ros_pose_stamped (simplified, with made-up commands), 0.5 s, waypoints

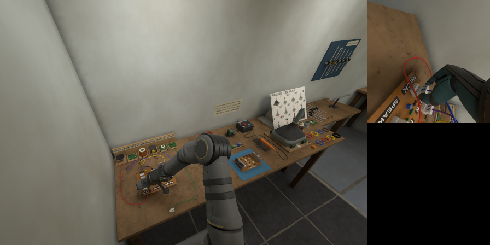R 500 154 808, 49 -1 -87, 3 100 1, 10, tips 12 23 104, 13 54 105, 5 38 53. Base. Camera 20 125 1544, 74 -31 -59, -39 -92 0
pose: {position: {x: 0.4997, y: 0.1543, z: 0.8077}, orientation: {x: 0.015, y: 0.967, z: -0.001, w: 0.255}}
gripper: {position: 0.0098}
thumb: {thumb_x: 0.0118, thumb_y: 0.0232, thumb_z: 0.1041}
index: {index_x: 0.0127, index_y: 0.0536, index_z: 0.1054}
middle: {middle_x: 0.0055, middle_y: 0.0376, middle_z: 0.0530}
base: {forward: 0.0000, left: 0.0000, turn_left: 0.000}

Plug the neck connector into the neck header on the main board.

pose: {position: {x: 0.5012, y: 0.1538, z: 0.8071}, orientation: {x: 0.016, y: 0.981, z: -0.003, w: 0.195}}
gripper: {position: 0.0000}
thumb: {thumb_x: 0.0141, thumb_y: 0.0355, thumb_z: 0.1011}
index: {index_x: 0.0143, index_y: 0.0415, index_z: 0.1019}
middle: {middle_x: 0.0054, middle_y: 0.0376, middle_z: 0.0529}
base: {forward: 0.0001, left: 0.0000, turn_left: 0.000}
